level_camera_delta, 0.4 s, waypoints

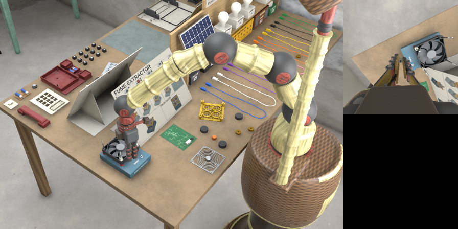R -171 1366 1147, 1 100 0, -50 1 87, 9. Base. Camera 2323, 0 70 71, 100 0 0

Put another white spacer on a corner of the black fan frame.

R381462598500500501491
